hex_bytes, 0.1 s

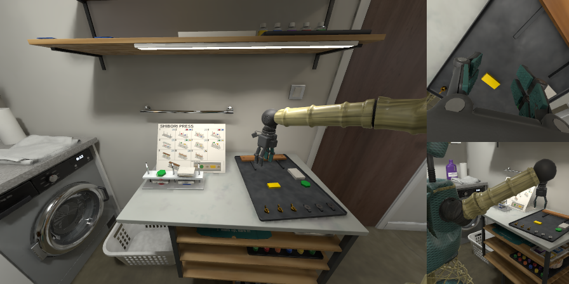R 271 414 656, 0 100 0, 85 0 52, 66. Base. Camera 539, 0 43 91, 100 0 0

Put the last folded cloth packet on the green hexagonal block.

79396482A80D7E891269F800800800
